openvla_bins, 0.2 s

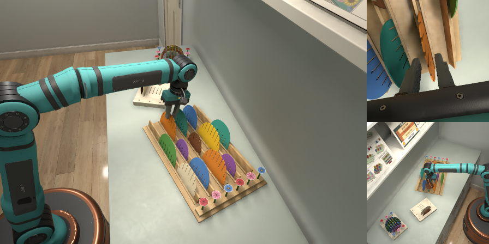R -54 -30 996, -24 76 60, -84 14 -52, 24. Base. Camera 792, 2 -70 -71

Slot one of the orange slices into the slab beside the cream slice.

128 128 128 128 128 128 0 128 128 128
